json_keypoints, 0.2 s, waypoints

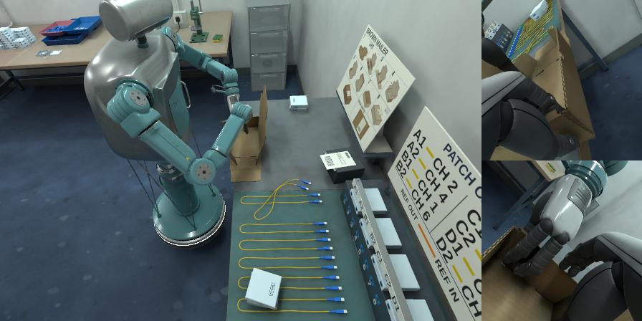R 412 57 869, 11 22 -97, 6 97 22, 82, tips 15 -1 124, 21 96 125, 4 97 125. L 351 109 830, 2 -7 -100, -29 95 -7, 8, tips 15 -37 124, 21 -57 125, 4 -63 125. Base. Camera 456 -878 1621, -7 68 -73, 100 2 -7
{"right": {"points": [398.4, 31.4, 985.3, 409.0, 7.5, 857.5, 414.9, 107.2, 880.4], "thumb": [15.3, -1.0, 124.1], "index": [21.1, 95.9, 125.3], "middle": [4.0, 96.8, 124.8]}, "left": {"points": [348.5, 117.1, 949.5, 347.2, 122.4, 828.8, 355.2, 96.1, 830.7], "thumb": [15.2, -37.4, 124.3], "index": [21.1, -57.3, 125.4], "middle": [4.2, -62.7, 125.1]}, "base": [0.0, 0.0, 0.000]}

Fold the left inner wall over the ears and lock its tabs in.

{"right": {"points": [398.7, 32.4, 975.6, 408.6, 11.4, 850.0, 414.1, 96.8, 866.4], "thumb": [15.3, -1.6, 123.9], "index": [21.1, 91.3, 126.2], "middle": [3.9, 89.4, 125.8]}, "left": {"points": [348.8, 116.7, 949.6, 347.4, 122.4, 828.9, 355.6, 95.1, 830.9], "thumb": [15.2, -36.4, 124.3], "index": [21.6, -57.8, 125.4], "middle": [4.2, -63.6, 125.1]}, "base": [0.2, 0.0, 0.000]}
